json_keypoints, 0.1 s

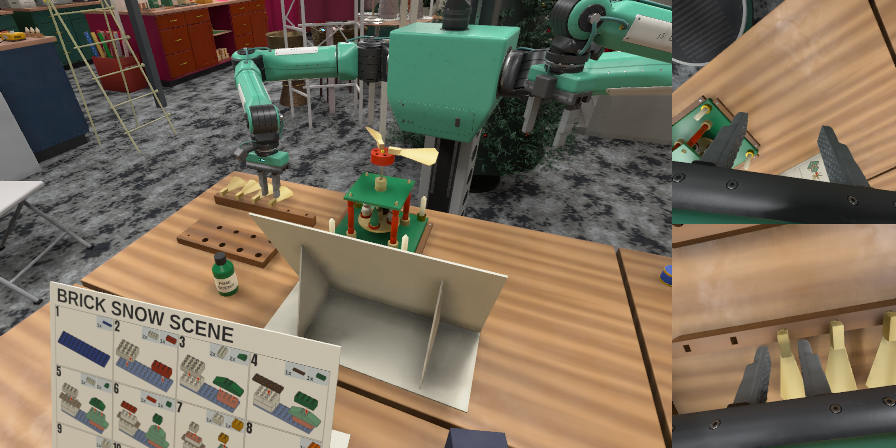R 559 -316 73, 6 1 -100, 13 -99 0, 28. L 412 310 312, 0 0 -100, 61 80 0, 70. Base. Camera 1243 337 606, -69 -44 -57, -52 85 -3
{"right": {"points": [550.7, -317.4, 192.5, 555.3, -292.1, 72.9, 561.7, -339.5, 72.7]}, "left": {"points": [411.5, 310.5, 432.3, 439.0, 346.2, 312.4, 384.4, 274.4, 312.3]}, "base": [0.0, 0.0, 0.000]}

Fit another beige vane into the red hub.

{"right": {"points": [550.1, -317.2, 189.1, 554.6, -292.5, 69.3, 561.1, -339.9, 69.3]}, "left": {"points": [411.3, 310.5, 432.4, 438.9, 346.1, 312.4, 384.3, 274.4, 312.4]}, "base": [0.1, 0.1, 0.000]}
